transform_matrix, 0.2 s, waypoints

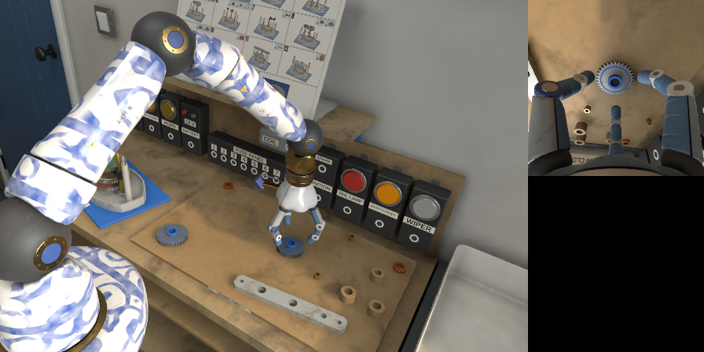R 544 -160 58, 0 0 -100, 96 -29 0, 70, tips 0 -43 146, 37 22 147, -38 22 147. Base. Camera -122 -467 685, 72 43 -55, 54 -84 7
matrix: 0.289 0.957 0.005 0.544 0.957 -0.289 0.002 -0.160 0.003 0.004 -1.000 0.058; gripper: 0.070; thumb: 0.000 -0.043 0.146; index: 0.037 0.022 0.147; middle: -0.038 0.022 0.147
base: 0.000 0.000 0.000

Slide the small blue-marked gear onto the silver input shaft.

matrix: 0.289 0.957 0.005 0.543 0.957 -0.289 0.002 -0.161 0.003 0.004 -1.000 0.050; gripper: 0.072; index: 0.038 0.022 0.147; middle: -0.038 0.021 0.146
